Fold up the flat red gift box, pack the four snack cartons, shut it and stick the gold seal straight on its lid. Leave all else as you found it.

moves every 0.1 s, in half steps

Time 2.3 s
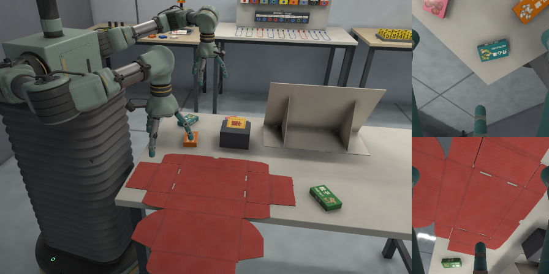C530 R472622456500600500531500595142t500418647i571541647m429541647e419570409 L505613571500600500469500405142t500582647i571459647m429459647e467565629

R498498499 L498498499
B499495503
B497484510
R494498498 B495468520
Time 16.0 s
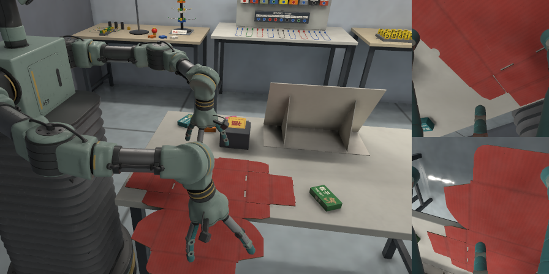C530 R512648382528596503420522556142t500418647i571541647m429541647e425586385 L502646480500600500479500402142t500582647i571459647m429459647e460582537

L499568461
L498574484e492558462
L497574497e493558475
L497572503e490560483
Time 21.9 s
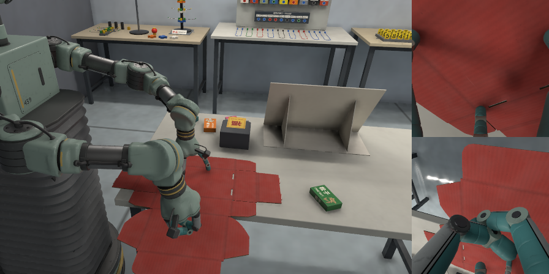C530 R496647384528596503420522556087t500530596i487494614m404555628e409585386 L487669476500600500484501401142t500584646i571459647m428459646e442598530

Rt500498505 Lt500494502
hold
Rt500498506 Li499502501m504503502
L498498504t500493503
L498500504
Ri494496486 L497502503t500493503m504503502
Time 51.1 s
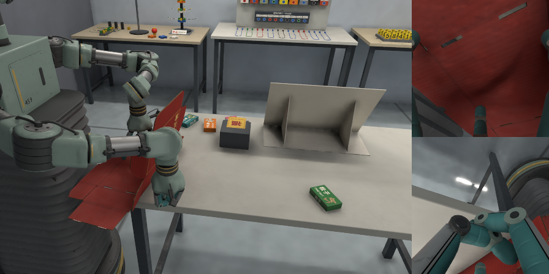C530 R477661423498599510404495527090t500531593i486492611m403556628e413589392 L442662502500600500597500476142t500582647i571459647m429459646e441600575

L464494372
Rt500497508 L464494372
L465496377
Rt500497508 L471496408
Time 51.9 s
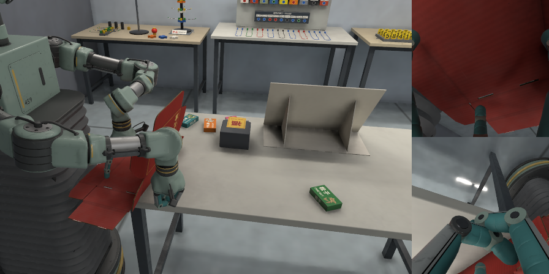C530 R477661422498599510404495527090t500531593i486493611m403556628e413589392 L435661476500600500597500476142t500582647i571459647m429459646e444602546

Rt500497508
R497498501t500497509
hold
Rt500497508 L498498504
R498498504 L500498504
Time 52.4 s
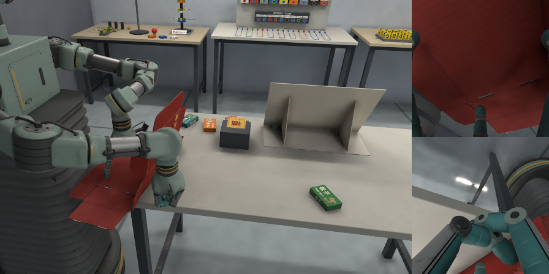C530 R477661422498599510404495527090t500531593i486493611m403556628e413589392 L435661476500600500597500476142t500582647i571459647m429459646e444602546

Rt500497508
Rt500497509
hold
Rt500497508
hold
Rt500497508 L497506501500504500500
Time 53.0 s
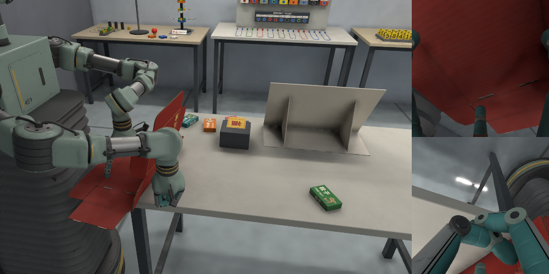C530 R477661423498599510404495527090t500531593i486492611m403556627e413589392 L435661477500600500597500476142t500582647i571459647m429459646e444602546

Rt500497509 L499526502500510500500
R501498503501500498500 L498544504500516500500
R507500503504500495500t500497508 L500546504
R516502504509500493500 L501536503
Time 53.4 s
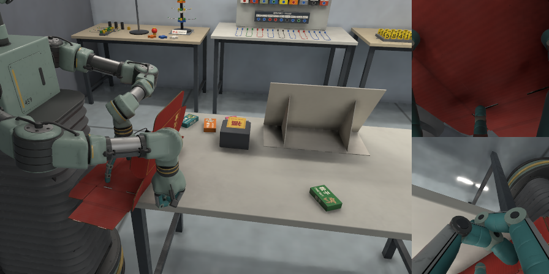C530 R478662423498599511404495526090t500532593i486493611m403556627e413589392 L435667477500600500595500470142t500582647i571459647m429459646e443605547

R520502504510498491500t500497508 L499530502
R520502504513498490500t500497509 L500524500
R521504507511498489500 L502522501500498500500
R522506505513498490500t500497508 L507520499500496500500m500501501
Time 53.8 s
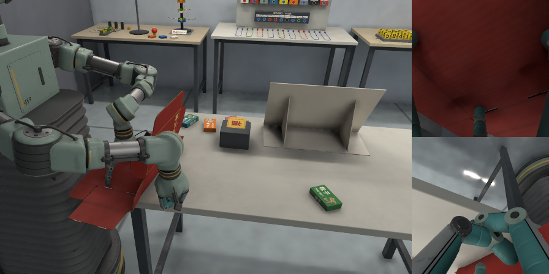C530 R482662424504598518403499525090t500532593i486493611m403556627e413592392 L436669477500600500595499470142t500582647i572458646m429458646e443606546

R524506506513498490500 L515520495500492500500i499501501
R526504506513498490500t500497508 L523520492502488501500i498501502
R524504506511498489500t500497509 L528520490501484503500m501504501
R526504506511498489500 L529520488501484503500i496503503m501505502
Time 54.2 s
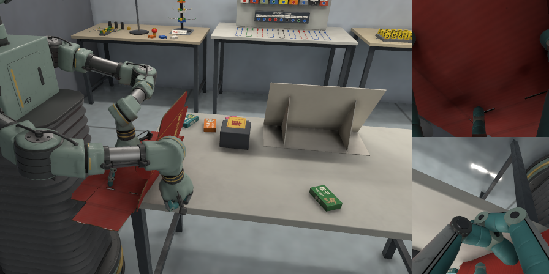C530 R486663425510596525403503524090t500531593i486493611m403556627e413595393 L439669475501600499597499475142t500581647i574457646m429455646e443606545

R524504506511498489500t500497508 L528520490501484503500i496504503m501506502
R521502507511498489500 L528520490501484503500t500502500i495504503m501507502
Rt500496508 L530520491501484503500m501508502
Rt500497509 L525520491501486503500i494505502
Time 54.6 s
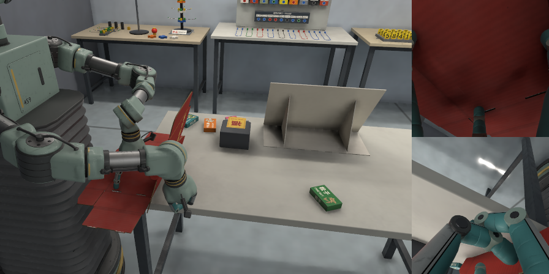C530 R489664425514594530403507523090t500531593i486492611m403556627e413597393 L443669473501600500599499483142t500582647i573458646m428457646e442606543

R502498501 L521520496501488503500m501508501
Rt500497508 L514516497i493504502
L510504502m502508502
Rt500497508 L503488508500496500500
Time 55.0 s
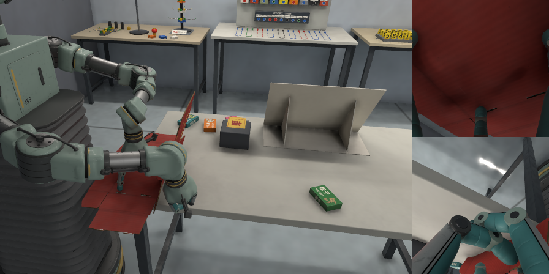C530 R490664425515594531403507523090t500531593i486492611m403556627e413597393 L445669472500600500599500486142t500583647i572459646m427460646e442606542

Rt500497510 L496470524i493504503
L487454547m504504502
R495494502500500500500t500497508 L479446576t500499500i500500501m502498500
L481452603i504498499m500495499
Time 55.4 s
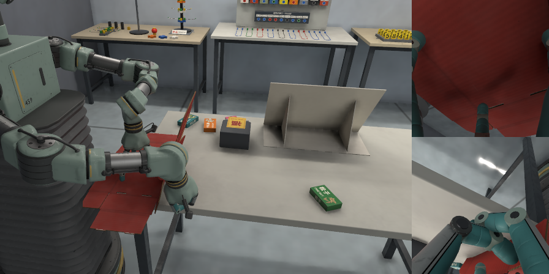C530 R490664425514594531403507523091t500532593i486492611m403556627e413597393 L444663480501600500599499488142t500582647i567462648m430464648e444602548

Rt500496508 L493470625i504497498e494488619
Rt500497509 L506486637i503498498m499496499
L515498641
Rt500497508 L519502642
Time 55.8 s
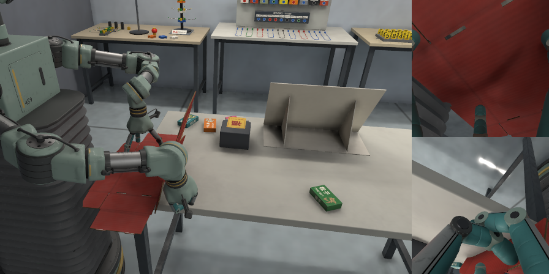C530 R490664425514594531403507523090t500531593i486493611m403556627e413597393 L445660499501600500599499488142t500582647i570459647m430459647e442600570

L519504642
Rt500496508 L519502642
Rt500497510 L517502641
R497498501 L517502641
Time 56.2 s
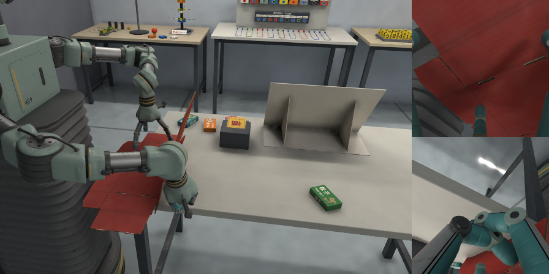C530 R490664425514594531403507523090t500531593i486492611m403556627e413597393 L449661526500600500599499488142t500582647i571459646m430459647e434598592

Rt500497508 L519504642
L515502625
Rt500496508 L509500582
Rt500497510 L504498536
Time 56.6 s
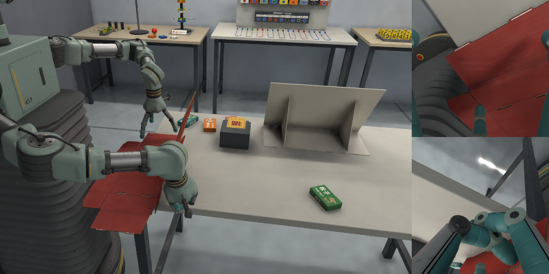C530 R490664426514594531403507523090t500531593i486492611m403556627e413597393 L452662544500600500599500488142t500582647i571459646m430459647e423595609

hold
Rt500497508
hold
Rt500496508
Rt500497510
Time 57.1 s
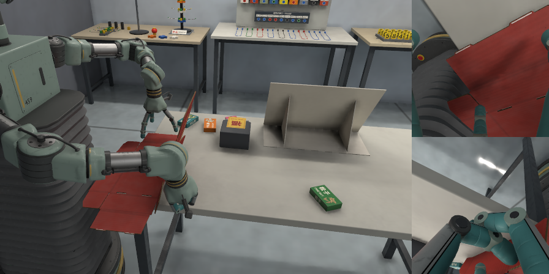C530 R490664426514594531403507523090t500531592i486492611m403556627e413597393 L452662545500600500599500488142t500582647i571459646m430459647e423595609

R496496500
R496496500t500497508
hold
Rt500496508 L496496498
Rt500497510
hold
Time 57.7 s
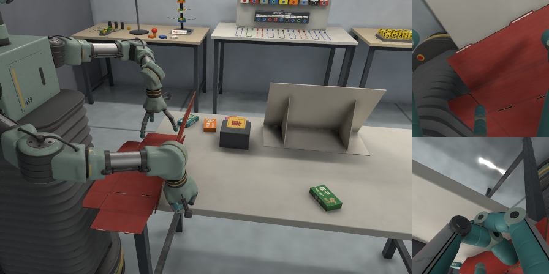C530 R490664426514594531403507523090t500531593i486492611m403556627e413597393 L452662545500600500599500488142t500582647i571459646m430459647e423595609

Rt500497508 L498498499
hold
Rt500496508 L505512498500502500500
Rt500497510 L514530497
L514540497501504503500
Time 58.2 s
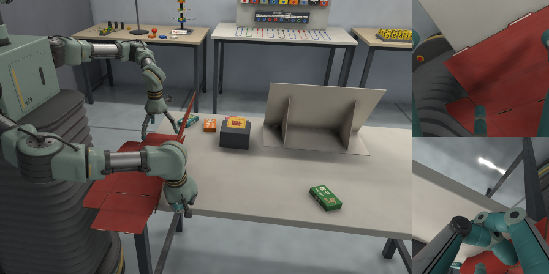C530 R490664426514594531403507523090t500531593i486492611m402556627e413597393 L453665545500600500599500487142t500582647i571459646m430459647e423596609

Rt500497508 L512540498
L504532500501502503500
R496496500t500496508 L500530500501500503500
R486486507496494500500t500497510 L497528501
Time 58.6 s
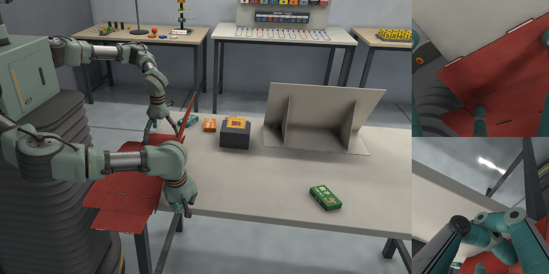C530 R489664426514594531403507523090t500531592i486492611m402556627e413597393 L454669545500600500599500486142t500583646i571459646m429458646e424599607

R477474514490488502500 L497536501501500507500
R470468524485480505500t500497508 L497538501m500501500
R467466532479478509500
R468472536476478512500t500496508 Lt500499501
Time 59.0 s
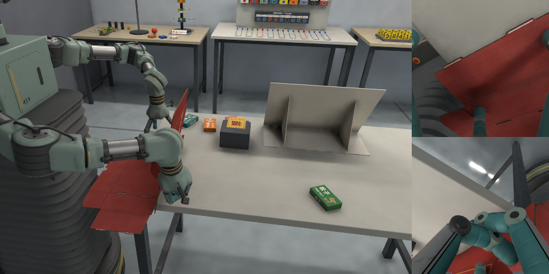C530 R484659429509597523401506512090t500531593i486492611m403556627e413593393 L454669545501600497599498486142t500583646i571459646m429457646e423600608

R466474540471478512500t500497510 Lm500502501
R463476541468482510500
R460478540463486506500t500497508 Lt500499501m500504502
R461482536461490499500m498502497
